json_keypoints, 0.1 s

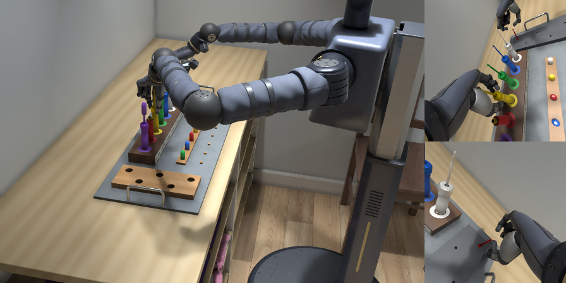R 688 -155 101, 11 5 -99, 89 44 12, 13, tips 18 28 106, 17 67 108, 6 43 74, -10 40 66, -22 39 60. L 600 155 141, 2 2 -100, -75 66 0, 26, tips 15 -26 124, 24 -68 125, 7 -67 125, -10 -40 66, -21 -39 59. Base. Camera -101 1437 854, 31 -81 -50, -92 -39 5
{"right": {"points": [675.3, -161.9, 219.7, 674.0, -162.5, 98.6, 703.0, -148.3, 102.6], "thumb": [17.5, 27.5, 106.1], "index": [17.2, 66.8, 108.2], "middle": [6.1, 43.4, 73.8], "ring": [-10.1, 39.7, 66.3], "little": [-21.6, 39.0, 59.8]}, "left": {"points": [597.2, 152.7, 260.5, 582.4, 170.9, 140.6, 617.2, 140.1, 140.6], "thumb": [15.1, -25.9, 124.5], "index": [23.6, -67.8, 125.0], "middle": [6.6, -67.0, 125.1], "ring": [-9.8, -40.0, 65.9], "little": [-21.4, -39.2, 59.4]}, "base": [0.0, 0.0, 0.000]}

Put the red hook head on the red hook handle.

{"right": {"points": [673.5, -162.5, 197.0, 675.3, -161.5, 76.4, 697.4, -150.6, 79.4], "thumb": [17.5, 32.4, 106.1], "index": [18.1, 60.9, 107.2], "middle": [6.0, 43.5, 74.1], "ring": [-10.1, 39.8, 66.5], "little": [-21.3, 39.0, 59.8]}, "left": {"points": [597.2, 151.2, 279.5, 577.4, 174.2, 159.5, 622.3, 133.8, 159.6], "thumb": [15.1, -19.6, 124.5], "index": [23.6, -74.2, 125.0], "middle": [6.6, -74.3, 125.1], "ring": [-9.9, -39.9, 65.9], "little": [-21.2, -39.3, 59.4]}, "base": [-0.1, 0.0, 0.000]}
